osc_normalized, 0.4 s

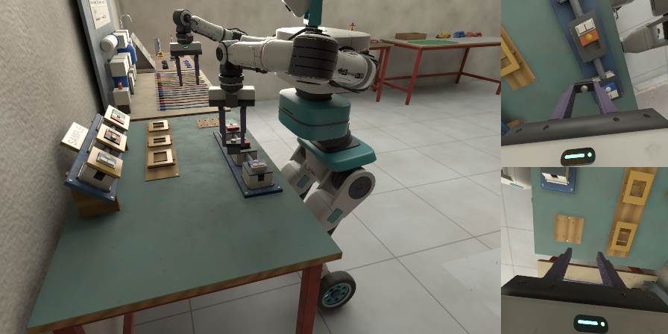R 428 -419 188, 0 0 -100, 100 -3 0, 62. L 380 132 127, 0 0 -100, -96 29 0, 45. Base. Camera 595 950 508, -27 -83 -49, -95 32 -1

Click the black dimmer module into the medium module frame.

[0.000, 0.000, 0.000, 0.000, 0.000, 0.000, 0.04, -0.297, -0.363, 0.033, 0.006, -0.003, 0.335, 0.46, 0.000, 0.000, 0.000]
